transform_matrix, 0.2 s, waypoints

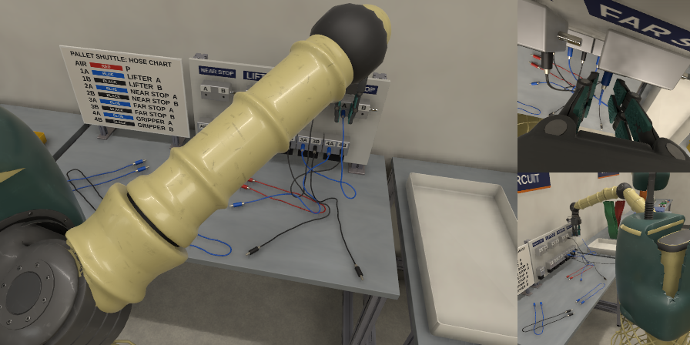R 965 -198 1064, 0 0 -100, 43 -90 0, 28. Base. Camera 3 -553 1665, 63 43 -65, 59 -81 3
matrix: 0.902 0.431 0.001 0.965 0.431 -0.902 0.004 -0.198 0.003 -0.003 -1.000 1.064; gripper: 0.028
base: 0.000 0.000 0.000

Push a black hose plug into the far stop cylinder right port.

matrix: 0.899 0.437 0.005 0.954 0.437 -0.900 0.003 -0.203 0.006 -0.001 -1.000 1.075
base: 0.000 0.000 0.001
